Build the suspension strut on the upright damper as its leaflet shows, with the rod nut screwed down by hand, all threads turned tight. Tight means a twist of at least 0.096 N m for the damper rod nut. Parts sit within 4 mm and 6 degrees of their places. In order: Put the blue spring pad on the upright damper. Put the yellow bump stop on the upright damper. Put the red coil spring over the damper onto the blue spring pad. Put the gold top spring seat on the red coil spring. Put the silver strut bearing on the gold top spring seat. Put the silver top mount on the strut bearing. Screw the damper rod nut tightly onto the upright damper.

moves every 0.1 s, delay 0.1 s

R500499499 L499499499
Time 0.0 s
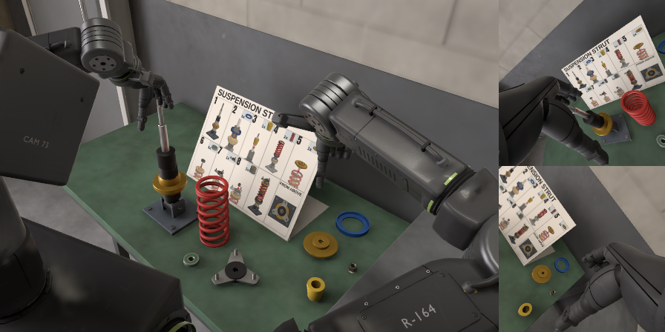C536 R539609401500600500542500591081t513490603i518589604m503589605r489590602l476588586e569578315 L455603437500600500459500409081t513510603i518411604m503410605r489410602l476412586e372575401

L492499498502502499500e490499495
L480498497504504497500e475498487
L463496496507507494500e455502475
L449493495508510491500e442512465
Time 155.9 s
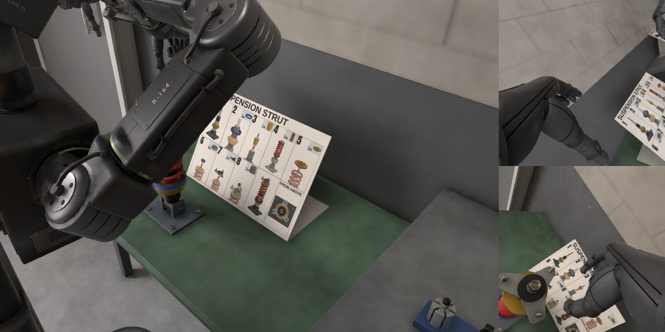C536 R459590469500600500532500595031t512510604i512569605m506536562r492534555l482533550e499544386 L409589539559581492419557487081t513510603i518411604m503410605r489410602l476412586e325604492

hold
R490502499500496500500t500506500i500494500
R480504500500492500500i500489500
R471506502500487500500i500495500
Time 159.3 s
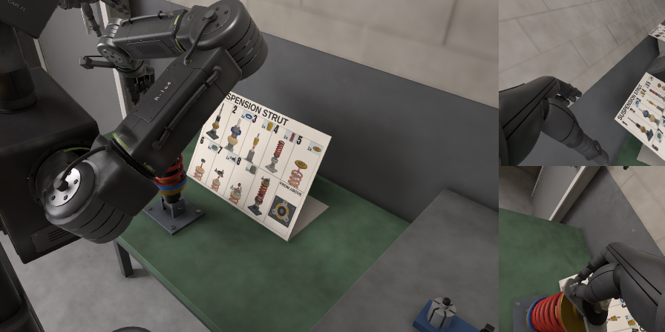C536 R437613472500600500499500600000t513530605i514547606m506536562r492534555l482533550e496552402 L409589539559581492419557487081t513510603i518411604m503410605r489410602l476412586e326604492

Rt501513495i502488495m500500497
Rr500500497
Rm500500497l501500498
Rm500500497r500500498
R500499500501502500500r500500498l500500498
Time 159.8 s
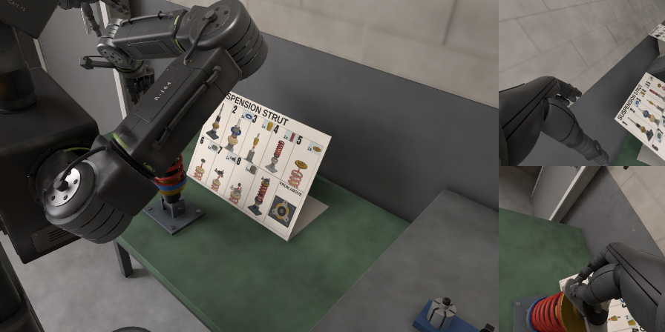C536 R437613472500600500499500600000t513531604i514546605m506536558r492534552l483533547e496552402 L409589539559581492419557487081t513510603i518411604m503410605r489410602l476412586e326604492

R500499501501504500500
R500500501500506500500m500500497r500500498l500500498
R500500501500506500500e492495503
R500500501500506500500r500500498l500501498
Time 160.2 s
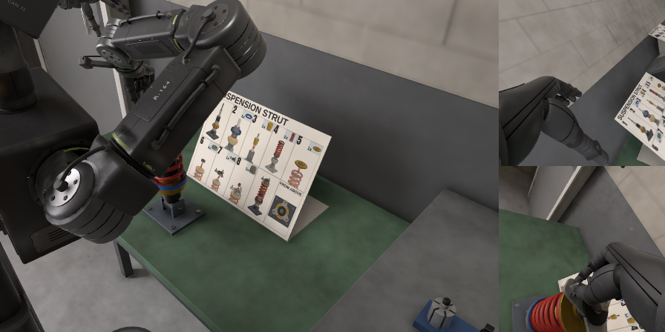C536 R437613472500600500503500600000t513531604i514546605m506537555r492534550l482533545e494551402 L409589539559581492419557487081t513510603i518411604m503410605r489410602l476412586e326604492

R500499502500506500500
R501499502500507500500m500501499r500501498
R501499502500507500500
R500499501500507500500
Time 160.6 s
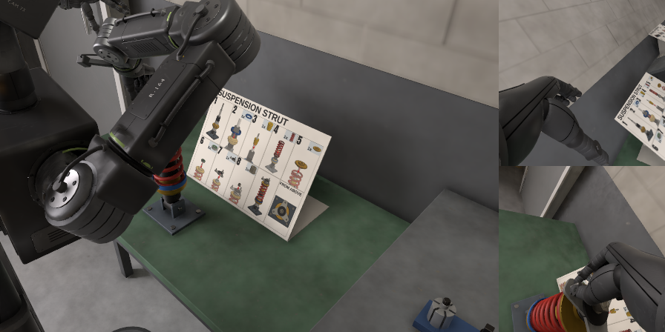C536 R437613473500600500511500599000t513531604i514546605m506537554r492534548l482534543e492550403 L409589539559581492419557487081t513510603i518411604m503410605r489410602l476412586e326604492

R500500501500507500500
R500500501500506500500
R501499501501506500500m500500499r499501499l500501499e498504506
R501499501501506500500t501508497i501492497
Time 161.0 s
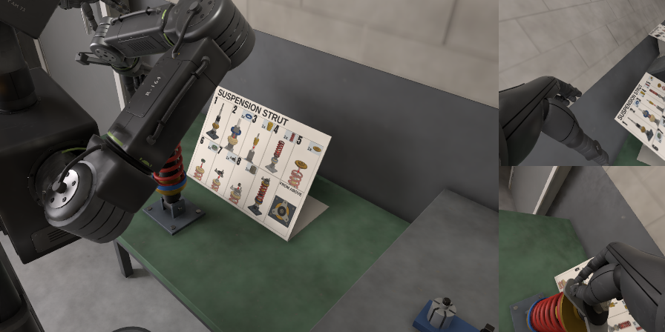C536 R437613474500600500518500598000t513531604i514546605m506538553r492535548l482534543e490549404 L409589539559581492419557487081t513510603i518411604m503410605r489410602l476412586e326604492

R501499501500506500500t500505499i500495499m500500501r500501500l500501500e500508508
R501500500500505500500r500500501l500500502
Rm500500502r500500502
R500500499i501495498m500500502
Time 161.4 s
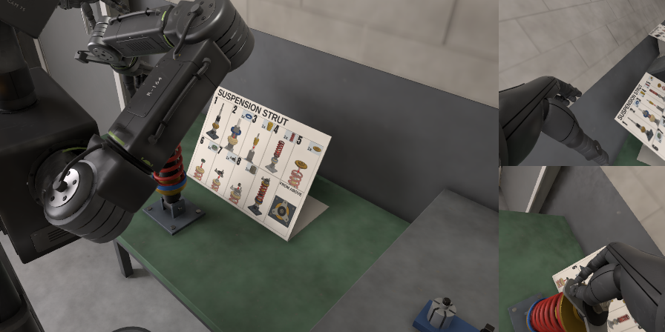C536 R437613475500600500525500597000t513530605i513546606m506538554r492536548l482535544e490551406 L409589539559581492419557487081t513510603i518411604m503410605r489410602l476412586e326604492

hold
Rt500507498i501494498l501499501
hold
Rt500504499i500497499
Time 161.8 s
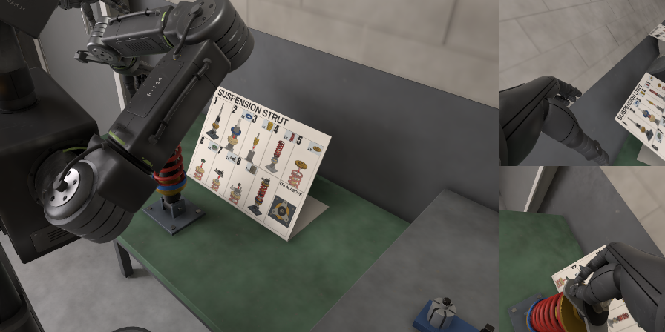C536 R437613475500600500525500597000t513530605i514546606m506538556r491536549l482534545e490551406 L409589539559581492419557487081t513510603i518411604m503410605r489410602l476412586e326604492

Rt500499500i500499500l500501500
Ri500501500
Rt500498500i500502500
Rt500498500i500502500
R500499498t500497500i500503500
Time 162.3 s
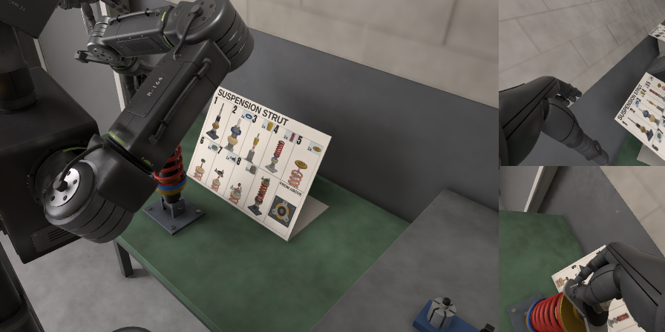C536 R437613475500600500525500597002t513528605i513548606m506538556r491536549l482535545e490551406 L409589539559581492419557487081t513510603i518411604m503410605r489410602l476412586e326604492

Rt500492500i499509500m500500502r500500502l500499501
Ri499510500m500501503
Rm500499505r500498505l501498503
Rr500498503
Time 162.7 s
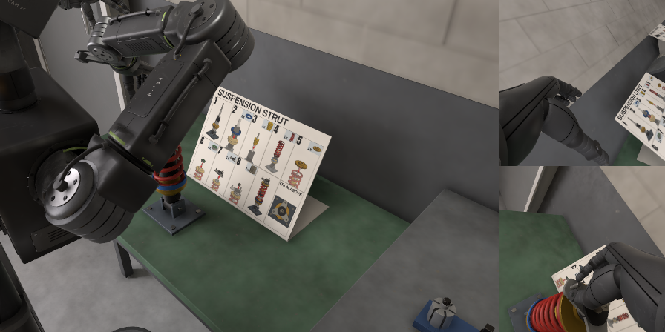C536 R437613475500600500525500597013t513522605i513556606m506538558r491535551l482534546e490551406 L409589539559581492419557487081t513510603i518411604m503410605r489410602l476412586e326604492

Rm500499503r500499503l501499503
Rr500500502
Rm499500501
Rl500500501
hold
Rm500500501
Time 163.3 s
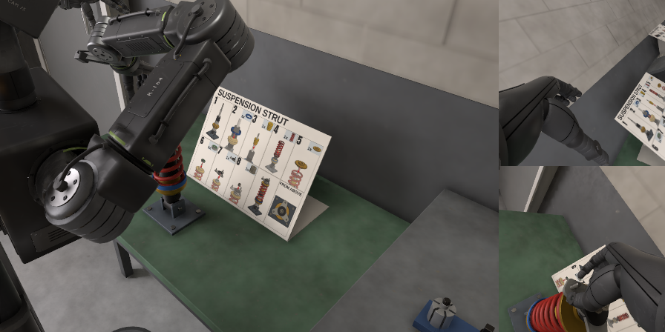C536 R437613475500600500525500597015t513520605i513559606m505537562r491534555l482533550e490551406 L409589539559581492419557487081t513510603i518411604m503410605r489410602l476412586e326604492

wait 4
R500495498
R500487498
R500480498
R501475498
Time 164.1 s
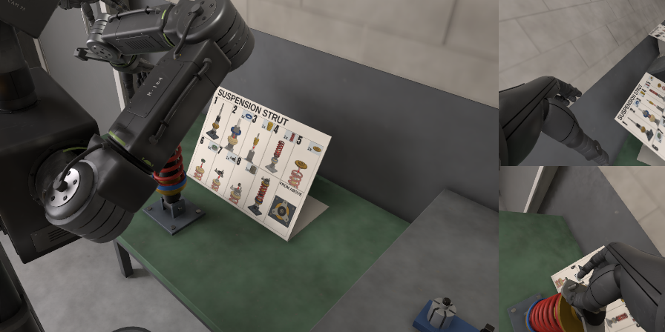C536 R438610475500600500525500597015t513520605i513559606m505537562r491534555l482533550e490550405 L409589539559581492419557487081t513510603i518411604m503410605r489410602l476412586e326604492

R506473497
R515473495
R525474492
R533475490e514491473
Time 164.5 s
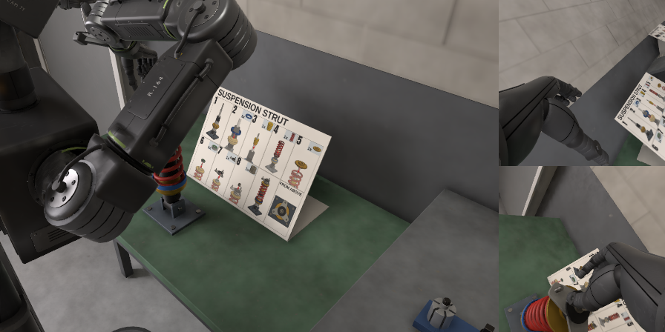C536 R442601474500600500525500597015t513520605i513559606m505537562r491534555l482533550e493548401 L409589539559581492419558487081t513510603i518411604m503410605r489410602l476412586e326604492

R536476488e513488469
R537476488e513490469
R534479488
R529482490
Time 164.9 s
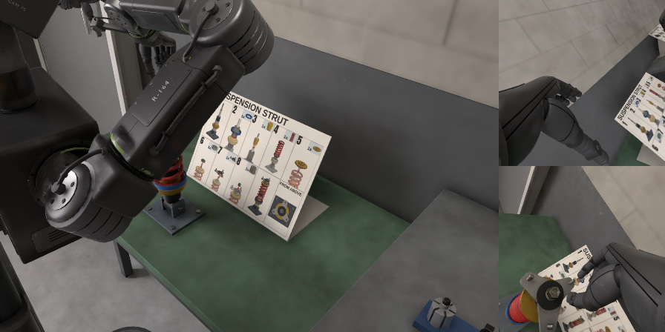C536 R454593471500600500525500597015t513520605i513559606m505537562r491534555l482533550e498545390 L409588539559581492419557487081t513510603i518411604m503410605r489410602l476412586e326604492

R521487493
hold
hold
hold
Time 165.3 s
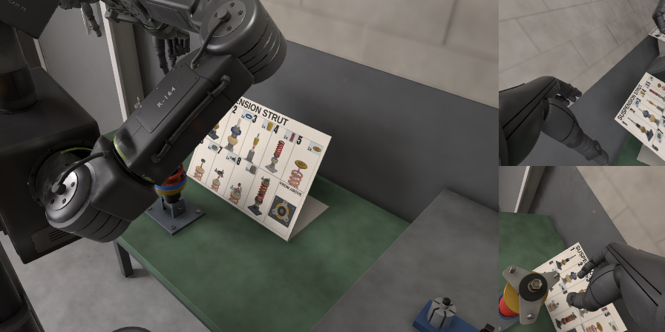C536 R459590469500600500525500597015t513520605i513559606m505537562r491534555l482533550e501546386 L409589539559581492419557487081t513510603i518411604m503410605r489410602l476412586e325604492

hold
hold
hold
hold
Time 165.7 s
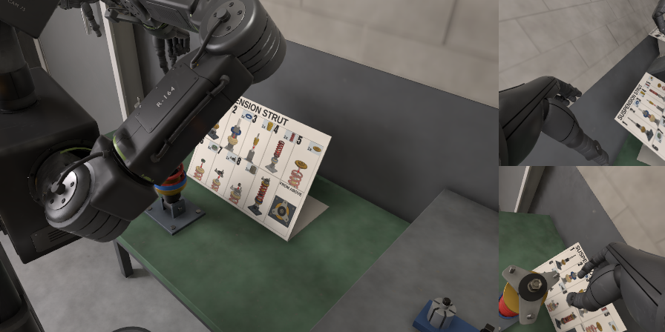C536 R459590469500600500525500597015t513520605i513559606m505537562r491534555l482533550e501546386 L409589539559581492419557487081t513510603i518411604m503410605r489410602l476412586e325604492

hold
hold
hold
hold
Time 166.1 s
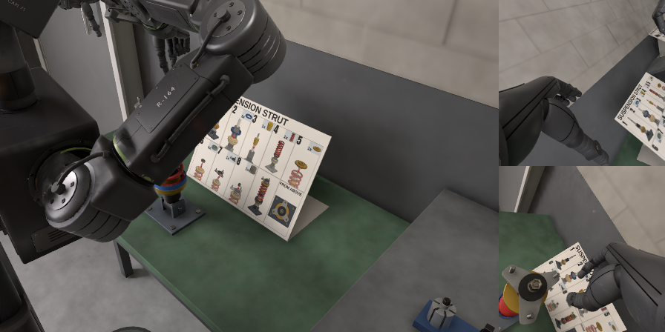C536 R459590469500600500525500597015t513520605i513559606m505537562r491534555l482533550e501546386 L409589539559581492419557487081t513510603i518411604m503410605r489410602l476412586e326604492

done
